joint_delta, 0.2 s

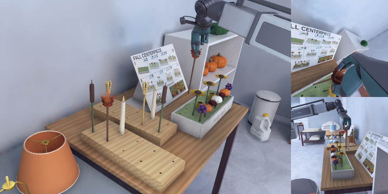R joints 44 99 107 -28 -74 38, 473 -513 322, -11 -1 -99, 13 -99 0, 38, tips 15 17 122, 24 71 123, 6 70 123, -8 30 73, -18 32 66. Torso joints 689. Base. Camera 509 574 579, 14 -89 -42, -98 -19 9

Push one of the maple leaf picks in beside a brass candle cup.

R544501518499505494496t500503500i500500500m500498499r500500499l501500500 B500500500
